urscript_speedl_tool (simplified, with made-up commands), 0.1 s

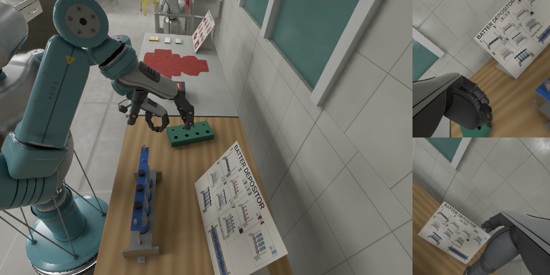R -67 314 371, 0 100 0, 100 0 10, 96, tips 15 -12 123, 21 106 124, 4 106 125. L -136 626 691, 0 100 -1, -99 0 -11, 14, tips 15 -33 124, 24 -60 125, 6 -62 125. Base. Camera 856, 8 69 72, 99 -11 0

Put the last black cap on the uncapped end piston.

right: speedl(in_tool([0.000, 0.000, 0.000, 0.00, 0.00, 0.00]), a=5)
right: rq_move(0)
right: set_thumb([0.000, 0.000, 0.000])
right: set_index([0.000, 0.000, 0.000])
right: set_middle([0.000, 0.000, 0.000])
left: speedl(in_tool([0.203, 0.025, -0.110, 0.00, 0.00, 0.00]), a=5)
left: rq_move(255)
left: set_thumb([0.000, 0.000, 0.000])
left: set_index([0.000, 0.000, 0.000])
left: set_middle([0.002, 0.010, -0.009])
set_base([0.000, 0.000, 0.00])
